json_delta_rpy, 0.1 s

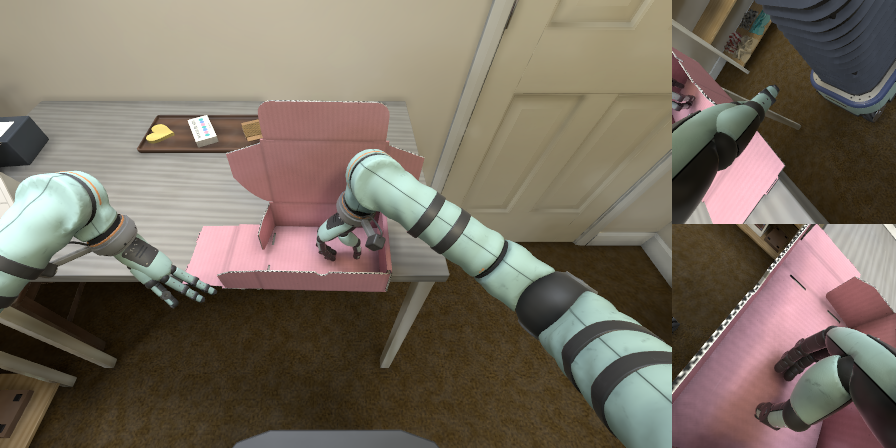R 476 -16 822, -6 -29 -95, 19 93 -30, 35, tips 13 15 104, 18 63 105, 3 64 106. L 405 309 836, 6 26 -96, 19 95 26, 25, tips 47 -87 63, 22 -118 85, 4 -131 83. Base. Head 0 43. Camera 152 1 1334, 62 0 -79, 0 -100 0

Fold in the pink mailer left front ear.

{"right": {"grip": 0.58}, "left": {"position": {"x": 7.6, "y": -9.7, "z": -1.0}, "grip": 0.30}}
